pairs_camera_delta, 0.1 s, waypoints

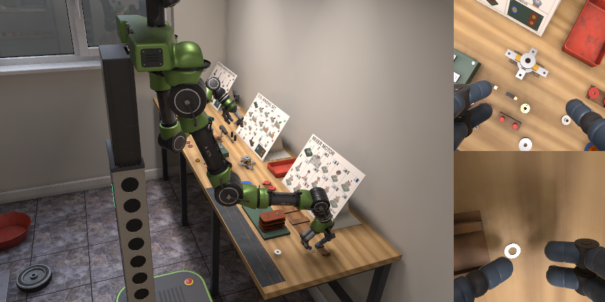R 342 388 1530, -28 89 36, -89 -11 -44, 25, tips 0 -21 129, 12 21 130, -12 21 131. L 45 -148 1976, 31 69 65, 69 30 -65, 67, tips 0 42 145, 12 -42 146, -12 -41 147. Base. Camera 1074, 3 -88 -47

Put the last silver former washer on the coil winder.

R: position x=+0 y=+2 z=+1 rotation rx=+0.8 ry=+1.2 rz=-1.1 grip=-5 thumb thumb_x=+0 thumb_y=+4 thumb_z=+0 index index_x=+0 index_y=-4 index_z=+0 middle middle_x=+0 middle_y=-4 middle_z=+0 | L: position x=+0 y=+0 z=+0 grip=-1 thumb thumb_x=+0 thumb_y=+0 thumb_z=+0 index index_x=+0 index_y=-1 index_z=+0 middle middle_x=+0 middle_y=+0 middle_z=+0 | base forward=+0 left=+0 turn_left=+0.0
